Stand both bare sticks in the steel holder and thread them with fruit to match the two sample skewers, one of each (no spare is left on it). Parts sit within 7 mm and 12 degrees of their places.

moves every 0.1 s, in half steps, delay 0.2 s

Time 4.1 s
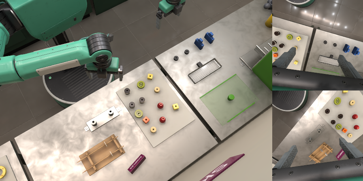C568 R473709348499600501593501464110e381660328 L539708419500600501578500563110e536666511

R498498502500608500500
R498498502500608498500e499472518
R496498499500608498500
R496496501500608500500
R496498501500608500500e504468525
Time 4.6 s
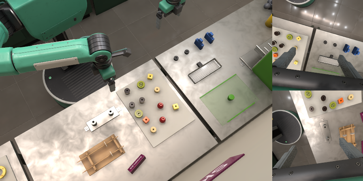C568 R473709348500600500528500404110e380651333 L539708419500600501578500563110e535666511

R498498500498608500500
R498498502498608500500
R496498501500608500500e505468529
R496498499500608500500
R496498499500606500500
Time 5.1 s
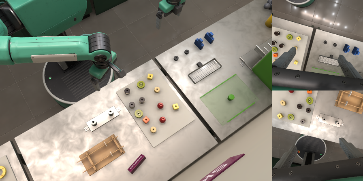C568 R473709348500600500425500434110e380642340 L539708419500600501578500563110e535666511

R498498502500608500500e508468538
R496498501500610500500
R496500499500604500500e508490515
R494512489502566498500
R492530472507530495500
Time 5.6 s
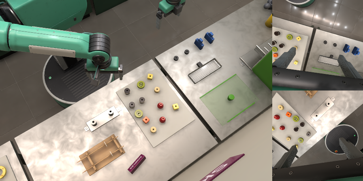C568 R473709348500600500402500518110e381634349 L539708419500600501578500563110e536666511

R489550456514518490500e480554436
R485566443518520487460e468570420
R484576437518522487460e469568430
R486576437518522487460e466574434
R485574439519522485460e462586431
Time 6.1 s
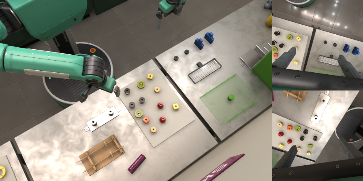C568 R470725334511598514410504544079e374647334 L539708419500600501578499563110e536666511

R486574435519522485460
R484576433519524485500
R484576435519524485500
R484574435519524485500
R486572435519522485500
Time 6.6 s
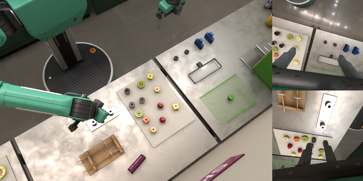C568 R467746316529592527423506563030e363668319 L539708419500600501578500563110e536666511

R486574435519522485500
R486574435518524487500
R486572435518524487500
R488566437516522486500
R490554450514518488500
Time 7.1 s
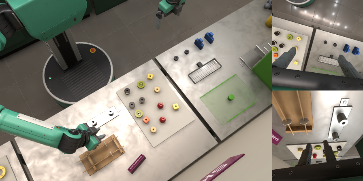C568 R464765299545582534437503578030e356689312 L539708419500600501578500563110e536666511

R493536468509512491500
R496516485
R499502496
hold
hold
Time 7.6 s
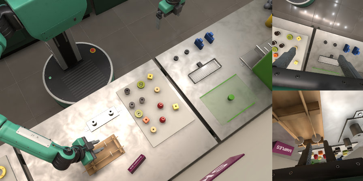C568 R463774291554577536445500583030e354699311 L539708419500600501578499563110e536666511

hold
hold
R497496504
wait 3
R502512500
R506528499
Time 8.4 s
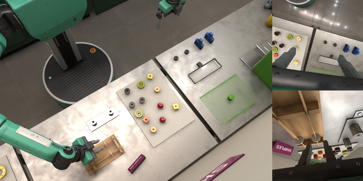C568 R463774291553577535445500583030e354699311 L539708419500600501578499563110e536666511

R506536499
R504536501
R500530502
R498520502500502500500
R498508500
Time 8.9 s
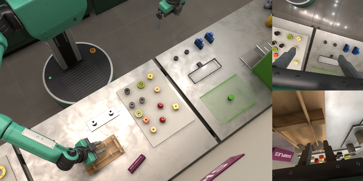C568 R464783291553577536445500583030e357704311 L539708419500600501578499563110e536666511

hold
hold
R498498502500500500470
hold
hold
